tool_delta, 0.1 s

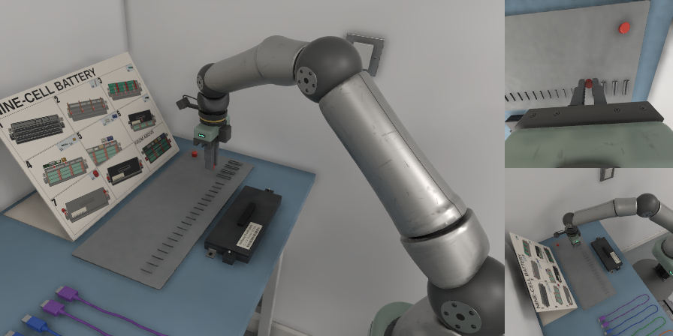R -66 533 842, -1 100 0, 36 0 93, 14. Camera 1379, 4 54 84, 100 -8 0

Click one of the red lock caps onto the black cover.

R441494497500499500493
